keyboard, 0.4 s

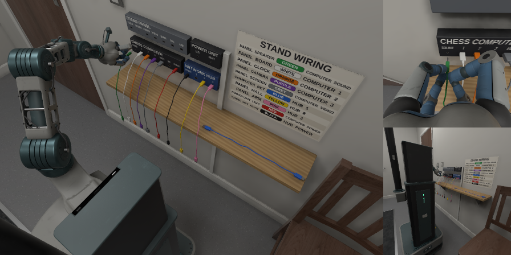R -321 767 1025, 45 59 67, 35 57 -74, 9, tips 0 -14 158, 21 0 125, 0 14 160, -14 0 160. Base. Camera 1693, 0 80 61, 100 0 0

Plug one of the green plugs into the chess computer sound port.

> d5 w7 k2 q1 j1 x9
